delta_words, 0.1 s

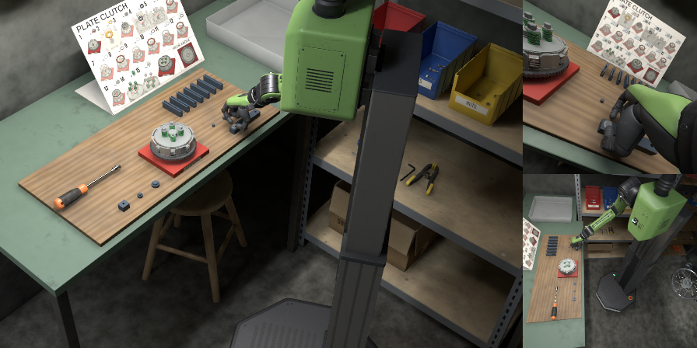R -30 1434 1724, -11 99 -6, -72 -4 70, 8, tips 17 31 106, 18 62 108, 7 45 65, -10 42 58. Base. Camera 2317, 3 69 73, 100 -4 0

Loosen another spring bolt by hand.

R up 1 near 1 close 1t500501500i500501500m500499507r500498507 B500500500
